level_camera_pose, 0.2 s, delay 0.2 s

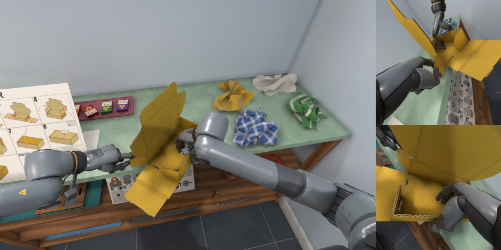R -3 552 366, 1 99 -13, -56 12 82, 59, tips 17 9 123, 27 83 125, 6 85 123, -16 81 121. L -233 552 311, 16 97 16, -72 23 -65, 0, tips 33 -76 97, 30 -111 120, 6 -40 65, -13 -38 59. Base. Camera 1395, 0 73 68, 100 0 0
R499638341501599487444512582059t500500500i500500500m500500500r500500500 L442638328516597516428523435000t500500500i500500500m500500500r500500500 B500500500

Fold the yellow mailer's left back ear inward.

R500640342503599485445514582059i500502500m500500501r500505500 L440639320521594525434533433000t500500499i500505502
